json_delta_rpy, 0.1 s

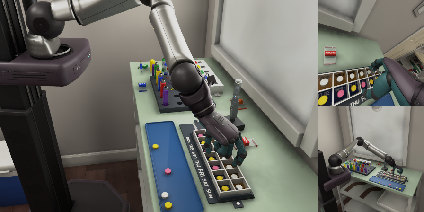R 616 -272 66, 0 0 -100, 88 -48 0, 64, tips 15 8 124, 24 86 125, 6 87 125, -10 40 66, -21 39 60. Base. Camera 494 -868 571, -7 86 -51, 100 8 -1

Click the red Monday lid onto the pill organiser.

{"arm": {"position": {"x": 11.8, "y": 16.9, "z": 0.1}, "rotation": {"roll": 0.0, "pitch": 0.1, "yaw": 5.9}, "grip": 0.44, "thumb": {"thumb_x": -0.1, "thumb_y": 1.3, "thumb_z": -0.2}, "index": {"index_x": 0.0, "index_y": -2.5, "index_z": -0.1}, "middle": {"middle_x": 0.0, "middle_y": -4.4, "middle_z": -0.1}}}
